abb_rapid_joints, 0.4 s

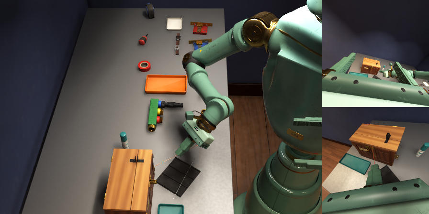R joints 18 48 -43 131 31 -108 -72, 433 -281 194, 72 -26 -64, -34 -94 0, 0. L joints 50 47 -23 134 -118 58 0, 416 89 536, 49 -87 -12, -86 -50 10, 110. Torso joints 468. Camera 1100 267 1388, -49 -46 -74, -64 76 -5
T_ROB_R: MoveAbsJ [17.8,47.8,-43.3,131.4,31.3,-108.0,-71.8], vmax, fine, tool0;
T_ROB_R: g_MoveTo 0.0;
T_ROB_L: MoveAbsJ [49.6,46.6,-22.9,134.2,-118.1,58.0,-0.3], vmax, fine, tool0;
T_ROB_L: g_MoveTo 110.0;
Set_torso [467.6];

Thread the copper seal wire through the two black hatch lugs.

T_ROB_R: MoveAbsJ [18.9,29.2,-37.7,124.4,32.0,-133.1,-61.1], vmax, fine, tool0;
T_ROB_R: g_MoveTo 0.4;
T_ROB_L: MoveAbsJ [49.5,46.7,-22.8,134.2,-118.0,57.9,-0.3], vmax, fine, tool0;
